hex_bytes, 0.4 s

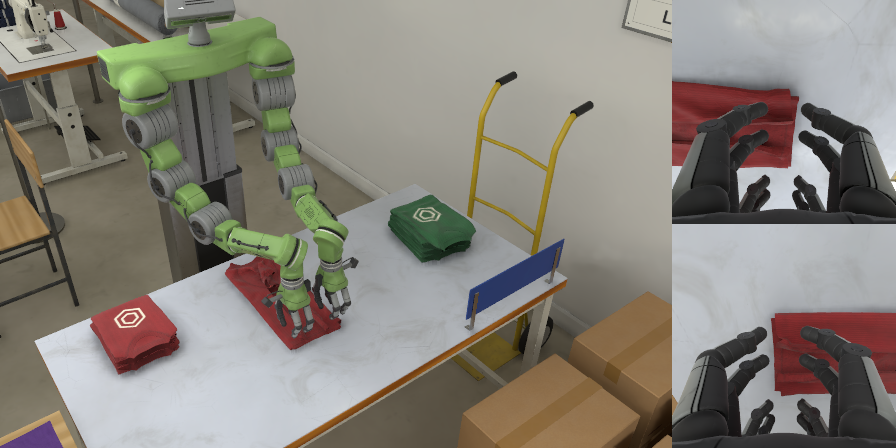R -120 1250 1324, 0 100 0, -58 0 81, 37, tips 19 -26 147, 18 26 147, -18 26 146, -18 -26 147. L -19 1250 1396, 0 100 0, 58 0 -81, 36, tips 19 26 147, 18 -26 147, -18 -26 146, -18 26 146. Base. Camera 1322, 0 57 82, 100 1 0

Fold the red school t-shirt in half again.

7E4809873800800800B5680080080080080080080080080080080080080C80286F800800800B6B800800800800800800800800800800800800800800800
